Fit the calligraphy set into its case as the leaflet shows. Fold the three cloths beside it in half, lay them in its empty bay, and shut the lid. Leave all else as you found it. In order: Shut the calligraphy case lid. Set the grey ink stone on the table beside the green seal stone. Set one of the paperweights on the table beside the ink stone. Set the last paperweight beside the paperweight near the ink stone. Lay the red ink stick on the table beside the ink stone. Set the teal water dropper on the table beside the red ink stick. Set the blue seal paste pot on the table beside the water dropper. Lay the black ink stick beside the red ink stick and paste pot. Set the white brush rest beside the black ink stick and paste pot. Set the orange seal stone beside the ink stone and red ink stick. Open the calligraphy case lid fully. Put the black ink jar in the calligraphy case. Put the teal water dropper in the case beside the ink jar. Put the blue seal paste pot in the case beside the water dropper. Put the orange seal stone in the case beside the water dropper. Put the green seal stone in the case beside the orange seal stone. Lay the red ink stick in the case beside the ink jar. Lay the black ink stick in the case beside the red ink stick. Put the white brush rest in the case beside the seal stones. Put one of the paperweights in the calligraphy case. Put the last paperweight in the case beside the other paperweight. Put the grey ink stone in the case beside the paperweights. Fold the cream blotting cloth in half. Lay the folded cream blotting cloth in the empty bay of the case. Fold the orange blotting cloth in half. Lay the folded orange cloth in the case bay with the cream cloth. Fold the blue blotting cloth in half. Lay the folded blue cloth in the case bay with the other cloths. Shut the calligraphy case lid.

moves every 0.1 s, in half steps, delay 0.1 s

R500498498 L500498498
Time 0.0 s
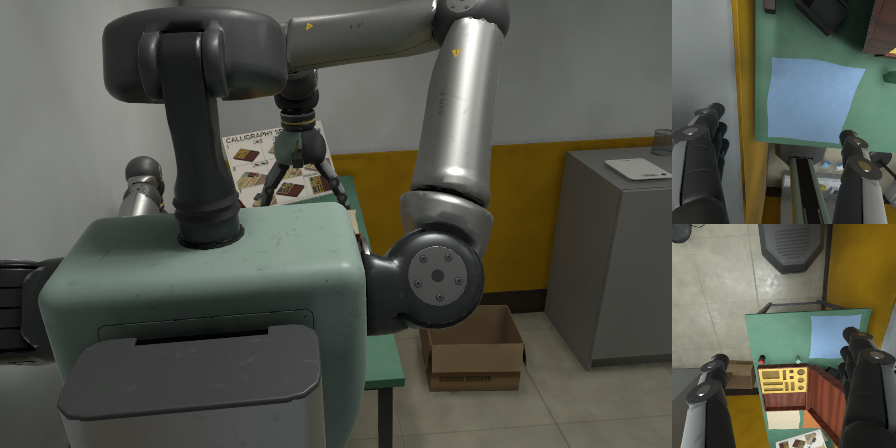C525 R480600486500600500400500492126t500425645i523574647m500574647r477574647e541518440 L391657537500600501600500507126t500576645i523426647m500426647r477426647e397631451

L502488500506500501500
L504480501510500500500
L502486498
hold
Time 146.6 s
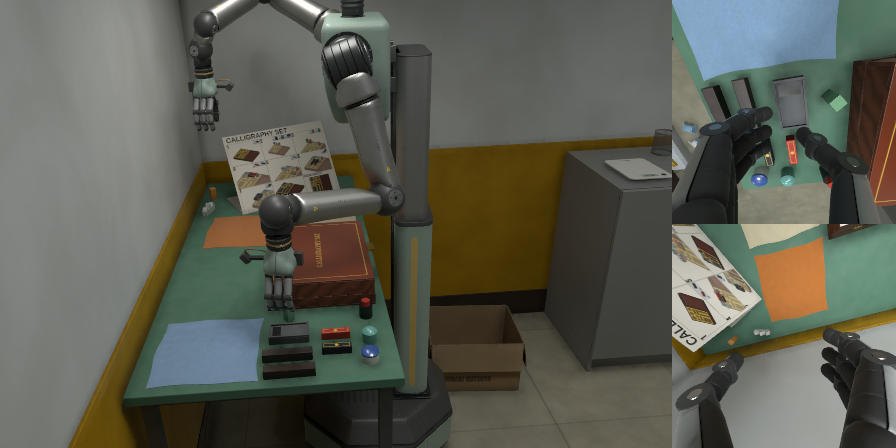C525 R392619713500600500486500401091t500443645i523552646m500552646r477552646e441519761 L459682537500600500521500598027t500523645i523478647m500479646r477478647e527639585

R479574543500506500500t500502500i500501500m500501500r500501500e483566517 L446496546502528500500
R479576543500506500500i500502500m500502500r500502500 L446498548500530500500
R477576541500506502500e488566514 L448498548500530502500
R477576541500506502500 L448498548502530502500
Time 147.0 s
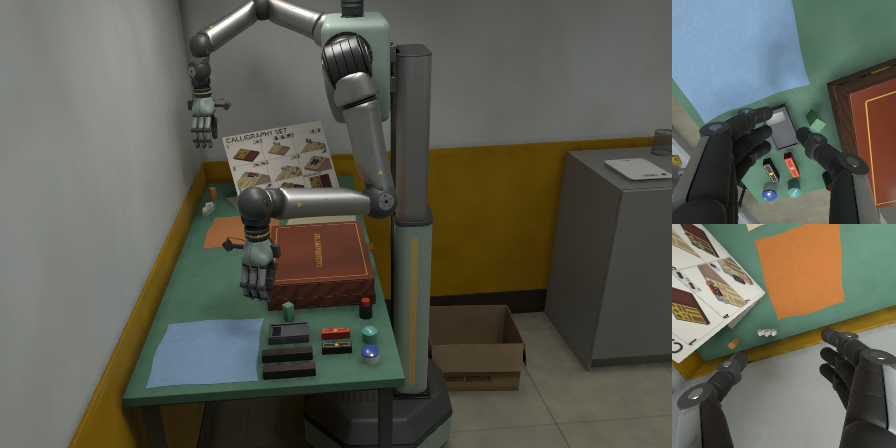C525 R386637723501600500481500402085t500448645i523551647m500551647r477551647e438532765 L446681547501600500541500591027t500523645i523478647m500479646r477478647e522640583

R479578541500506502500 L449498551502530500500
R479578539500504502500 L449498551500530500500
R480578533500504502500 L448498548500530502500
R481580529e487564490 L448500548502530502500
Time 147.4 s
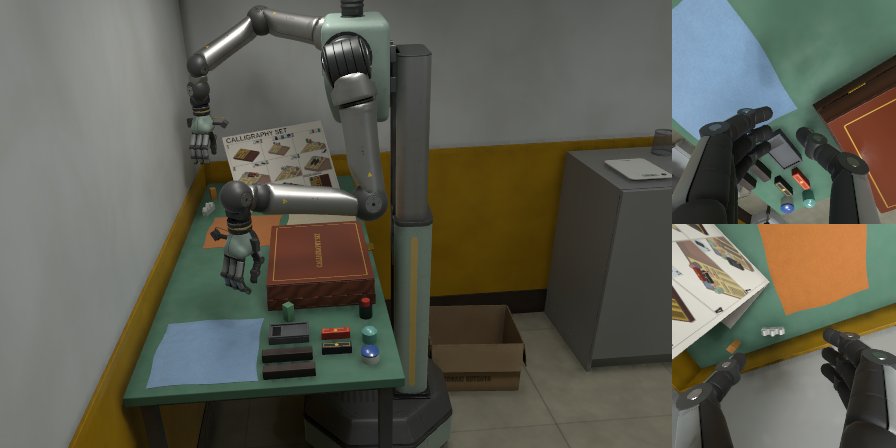C525 R381656733500600499477500403088t500446645i523552647m500552647r477552647e435548766 L432681559500600499563500578027t500523645i523478647m500479646r477478647e513641582

R484584524e486568484 L448500548502532500500e474504510
R485588520 L447498550500532500500e453504502
R485584516 L448498548500530500500e451504504
R486582514 L450498545502528500500e452502510
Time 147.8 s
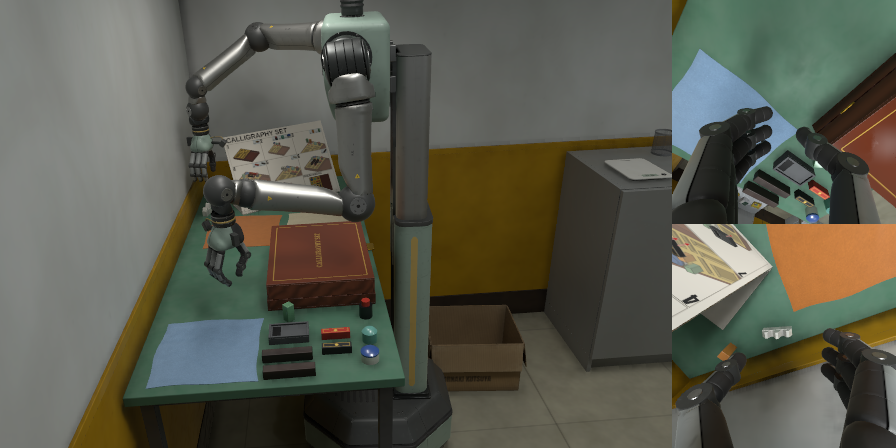C525 R377673737500600500476500403088t500446645i523552647m500552647r477552647e433558763 L422681568500600499578500563027t500523645i523478647m500479646r477478647e506642583

R488564510 L462498536502522502500
R495544507e497548481 L476498524502516502500
R499518504e499532492 L490498513
R504504503500502500500 L499498504500502500500
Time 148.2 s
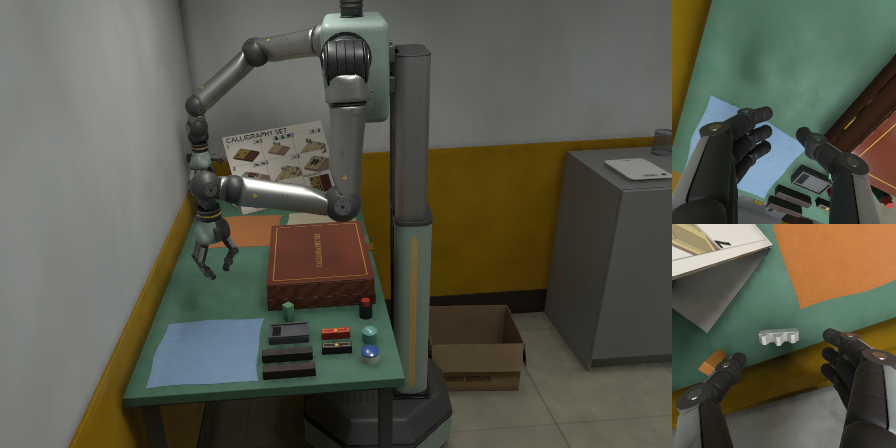C525 R374688740500600500476500403088t500446645i523552647m500552647r477552647e431570758 L412681576500600500588500548027t500523645i523478647m500479646r477478647e499642585

hold
L502500498
hold
hold
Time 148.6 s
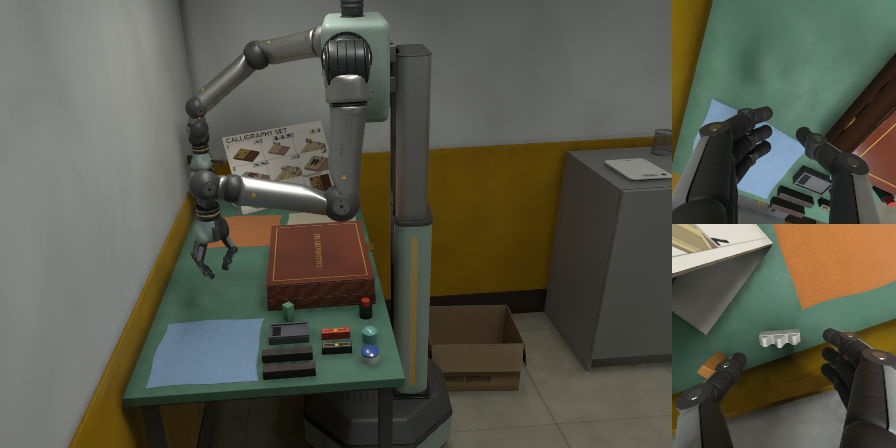C525 R374689740500600500475500403088t500446645i523552647m500552647r477552647e431571757 L412681577500600500588500547027t500523645i523478647m500479646r477478647e498642585

R502496500
R504494499
L502500498
hold
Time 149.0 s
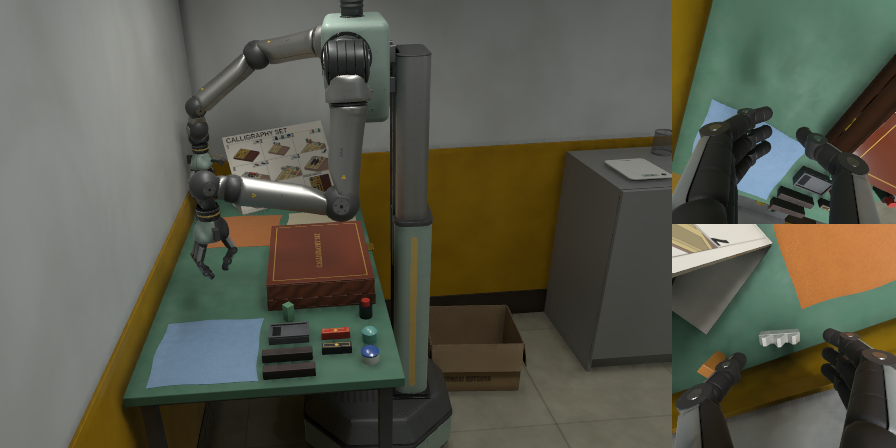C525 R374688740500600500475500403088t500446645i523552647m500552647r477552647e431571758 L412681577500600500588500547027t500523645i523478647m500479646r477478647e498642585

hold
L502498500
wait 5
R502508502
R501518506
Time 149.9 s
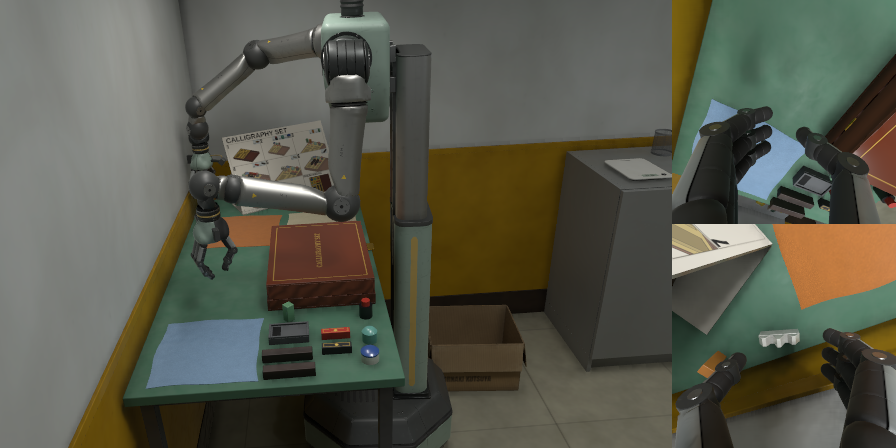C525 R374688740500600500475500403088t500446645i523552647m500552647r477552647e431571758 L412681577500600500588500547027t500523645i523478647m500479646r477478647e498642585

R501528508
R498536510
R499544508
R499544504
